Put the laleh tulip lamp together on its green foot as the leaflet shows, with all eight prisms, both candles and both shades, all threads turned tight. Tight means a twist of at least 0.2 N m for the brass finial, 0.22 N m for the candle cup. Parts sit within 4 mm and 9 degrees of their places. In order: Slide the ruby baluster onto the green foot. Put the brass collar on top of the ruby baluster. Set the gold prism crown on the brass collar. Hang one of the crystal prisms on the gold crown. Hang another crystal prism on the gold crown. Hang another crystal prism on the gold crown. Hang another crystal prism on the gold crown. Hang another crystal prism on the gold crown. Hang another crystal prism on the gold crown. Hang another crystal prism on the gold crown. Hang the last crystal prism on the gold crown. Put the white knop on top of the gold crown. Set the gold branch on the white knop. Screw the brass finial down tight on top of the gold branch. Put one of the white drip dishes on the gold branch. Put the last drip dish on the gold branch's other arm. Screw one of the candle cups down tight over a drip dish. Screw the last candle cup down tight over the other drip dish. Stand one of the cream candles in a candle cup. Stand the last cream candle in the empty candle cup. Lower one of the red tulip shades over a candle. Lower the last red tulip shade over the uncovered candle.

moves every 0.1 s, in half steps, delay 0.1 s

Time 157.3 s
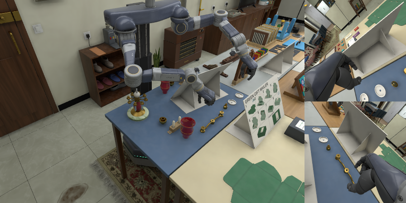C539 R584688485505598519596501471034t515513625i515580625m507543574r490540566l479539560e475632472 L650664523504600502431501572012t515472624i515434625m506457574r490460566l479461560e620603619

R559584489493528501500e573518532
R547584492493526501500e561524535
R527576496495522502500e545524531
R513562497496516500500e529518523
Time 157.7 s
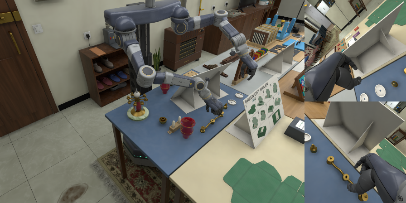C539 R597705483507599514588501452034t515513625i515580625m507543574r490540566l479539560e491638480 L650665523504600502431501572012t515472624i515434625m506457574r490460566l479461560e620603619

R503536499
R498512499498504499500
hold
R496502500
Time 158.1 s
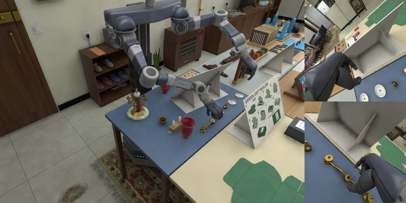C539 R598711483507599512585500447034t515513625i515580625m507543574r490540566l479539560e495641483 L650664523504600502431501572012t515472624i515434625m506457574r490460566l479461560e620603619

hold
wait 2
R495500497 L492498503
hold
hold
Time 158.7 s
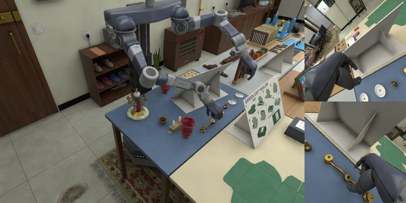C539 R598711482507599512585500447034t515513625i515580625m507543574r490540566l479539560e495641483 L649664523504600502431501572012t515472624i515434625m506457574r490460566l479461560e620603619

hold
hold
Rt500498501i501504501m499500505
Rt500490501i503512501m498505522
Rt500481500i505520500m498527543
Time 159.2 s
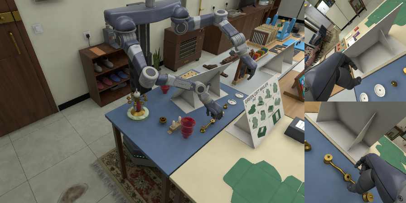C539 R597711482507599512585500447036t515512625i516583626m506543577r490540566l479539560e495641483 L649664523504600502431501572012t515472624i515434625m506457574r490460566l479461560e619603620

Rt500479498i504519498m500552545
Rt500485497i503513497m502552528
Ri504506498m501538508
Rm501518500
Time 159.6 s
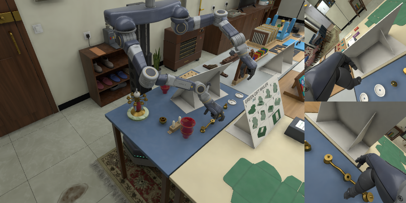C539 R597711482507599512585500447094t515490624i521604624m506594626r490540566l479539560e495641483 L649664523504600502431501572012t515472624i515434625m506457574r490460566l479461560e619603620

hold
Rt500499500
Rm500501500
R497502501t500510502i500492502m500496500
R497504501t500517502i500483502m500488500
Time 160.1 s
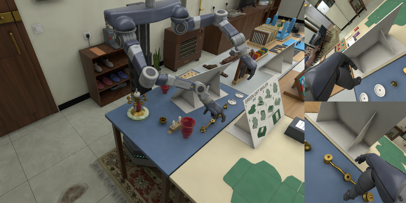C539 R597711482507599512585500447096t515487623i524606624m506606625r490540566l479539560e495641483 L649664523504600502431501572012t515472624i515434625m506457574r490460566l479461560e619603620

R497506501
R499508502t500510500i500489500m500488500
R499510502t500509500i500491500m500488500
R499514502t500511500i500490500m500488500
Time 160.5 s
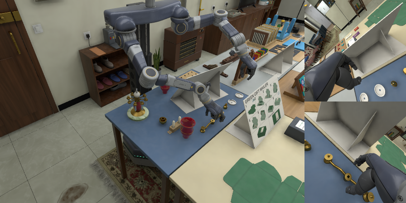C539 R597712482507599512585500447072t515504625i524589626m506593625r490540566l479539560e495642483 L649664523504600502431501572012t515472624i515434625m506457574r490460566l479461560e619603620

R499518502t500511500i500490500m500488500
R498522504t500510500i500495500m500489500
R500528504t500502499i500498499m500498499
R500536504i500496500m500497500
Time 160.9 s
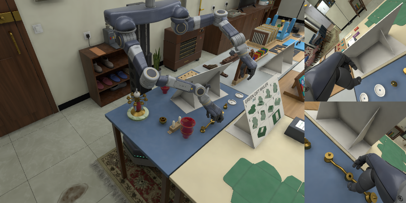C539 R598716483507599512585500447046t515517625i524578626m506578626r490540566l479539560e496643485 L649664523504600502431501572012t515472624i515434625m506457574r490460566l479461560e619603620

R500538504t500500499i500498500
R498524504t501507499i500496499m500495499r500500499l500500499
R499508502498500499500t500501501i500498500m500499500r500500501l500499500
Rt500506500i500496500m500497500r500500499l500500499
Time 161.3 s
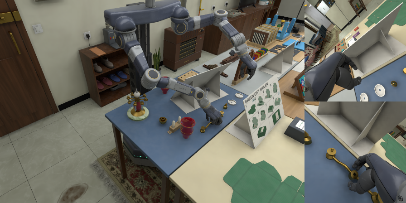C539 R598722483507599512585500447043t515517624i524575626m506576625r490540566l479539560e497647488 L649664523504600502431501572012t515472624i515434625m506457574r490460566l479461560e619603620

Rt500498501i500501501m500501501r500500501l500500501
Rt500503500i500497500m500497500
Rt500510500i500489500m500489500
Rt500512500i500487500m500488500
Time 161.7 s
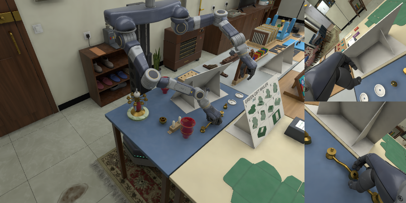C539 R598723483507599511585500447037t515521624i524573626m506574625r490540566l479539560e498647488 L649664523504600502431501572012t515472624i515434625m506457574r490460566l479461560e619603620

Rt500512500i500491500m500488500
Rt500501499i500498499m500499499
Rt501509497i499495498m500496498r500500499l500500499
Rt501518494i498491497m499492496r500500497l501500497
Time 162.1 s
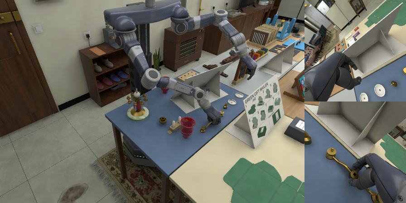C539 R598722483507599511585500447022t515527626i524563626m506564626r490540566l479539560e497647488 L649664523504600502431501572012t515472624i515434625m506457574r490460566l479461560e619603620

Rt502524492i498488496m499489495
Rr500500497
R498496499t502524492i498488496m500489495r500500497l501500497
R498490499r500500497
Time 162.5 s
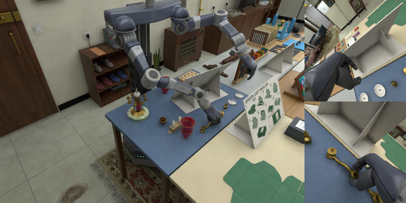C539 R598723484507599511585500447020t515528624i524562625m506564625r490540563l479539557e498647488 L649664523504600502431501572012t515472624i515434625m506457574r490460566l479461560e619603620

R498470499r500500497e497476483
R496444500r500500497l500500498e491464473
R489412495e480456465
R482394491r500501497l500500498e471450461
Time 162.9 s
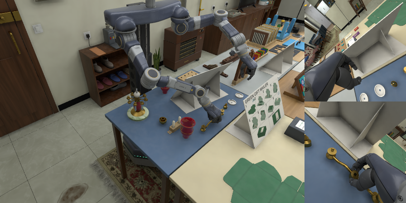C539 R598719483507599511585500447019t515528624i524561625m506564625r490540560l479539555e496643485 L649664523504600502431501572012t515472624i515434625m506457574r490460566l479461560e619603620

R475388487e471444461
R470390485e467444463
R464394478r499501499l500501499e463444466
R455402473e457448469
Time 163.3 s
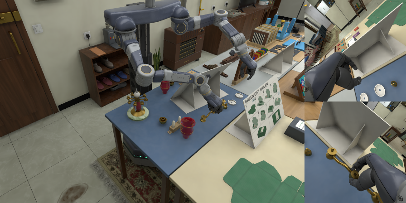C539 R593693480508599511585499447019t515528624i524561625m506564625r491541557l479539553e489633477 L649664523504600502431501572012t515472624i515434625m506457574r490460566l479461560e619603620

R441426466e445460472
R429454458r500501499l500501499e436474477
R418478450e424488482
R412490444e417494487
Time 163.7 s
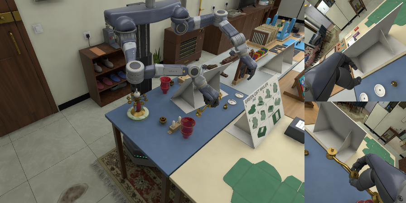C539 R582678473508599511585499447019t515528624i524561625m506564625r490541557l478540552e476626471 L649664523504600502431501572012t515472624i515434625m506457574r490460566l479461560e619603620

R423498452e429496494
R443500467e450494497
R470500485
hold
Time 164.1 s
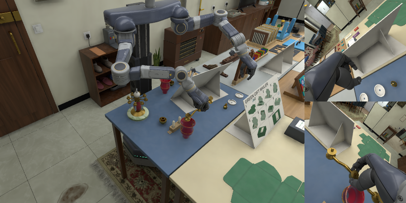C539 R567676463508599511585499447019t515528624i524561625m506564625r490542556l478541551e460626469 L649664523504600502431501572012t515472624i515434625m506457574r490460566l479461560e619603620

hold
R499498502
hold
hold
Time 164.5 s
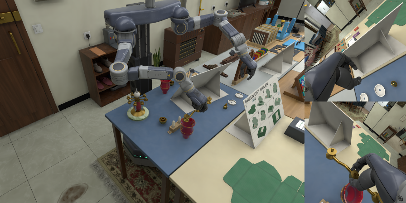C539 R565677462507599512585500447019t515528624i524561625m506564625r490542556l478541551e459627469 L649664523504600502431501572012t515472624i515434625m506457574r490460566l479461560e619603620

hold
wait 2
L499476502
L500448500
L500420500
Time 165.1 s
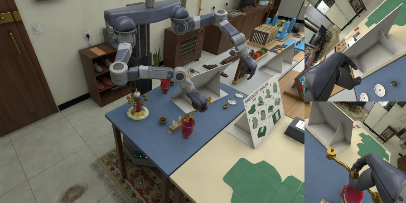C539 R565677462507599512585500447019t515528624i524561625m506564625r490542556l478541551e459627469 L649662523504600502431501572012t515472624i515434625m506457574r490460566l479461560e619602620

L499406497e496470494
L498414499e500486491
L498438499e504504488
Rt504523492r500501499l500501500 L500468500e504506488
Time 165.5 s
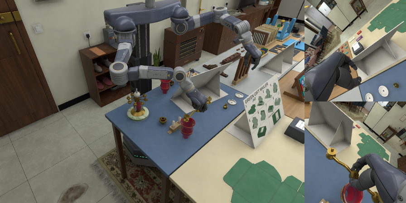C539 R565677462507599512585500447019t515528624i524561625m506564625r490542556l478541551e459626469 L650643523504600502431502572012t515472624i515434625m506457574r490460566l479461560e619598620

hold
hold
R496496503
hold
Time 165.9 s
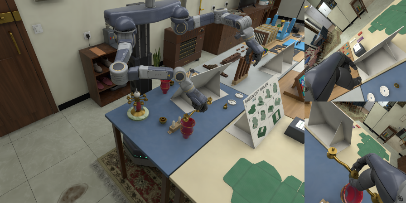C539 R565677462507599512585500447019t516529624i524562625m506564625r490543556l478542551e459626469 L650639522504600502431501572012t515472624i515434625m506457574r490460566l479461560e619599619

hold
L498500504
hold
hold
